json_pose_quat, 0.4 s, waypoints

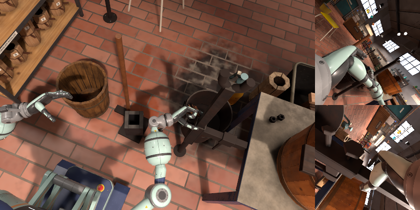R 718 -478 711, -2 -100 2, 100 -2 -1, 45, tips 15 6 124, 15 87 126, 6 44 74, -10 40 66. L 492 90 849, -1 -100 8, -100 1 -3, 96, tips 15 12 123, 21 -106 124, 4 -106 125, -13 -107 122. Camera 291 -354 1719, 39 8 -92, 36 -93 7
{"right": {"position": [0.718, -0.478, 0.711], "rotation": [0.498, 0.497, 0.492, -0.513], "gripper": 0.045, "thumb": [0.015, 0.006, 0.124], "index": [0.015, 0.087, 0.126], "middle": [0.006, 0.044, 0.074], "ring": [-0.010, 0.040, 0.066]}, "left": {"position": [0.492, 0.090, 0.849], "rotation": [0.514, 0.470, -0.490, 0.525], "gripper": 0.096, "thumb": [0.015, 0.012, 0.123], "index": [0.021, -0.106, 0.124], "middle": [0.004, -0.106, 0.125], "ring": [-0.013, -0.107, 0.122]}}

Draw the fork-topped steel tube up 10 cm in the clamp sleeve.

{"right": {"position": [0.718, -0.478, 0.710], "rotation": [0.498, 0.496, 0.492, -0.513], "gripper": 0.038, "thumb": [0.016, 0.011, 0.124], "index": [0.015, 0.083, 0.126], "middle": [0.006, 0.043, 0.074], "ring": [-0.010, 0.041, 0.066]}, "left": {"position": [0.492, 0.089, 0.849]}}
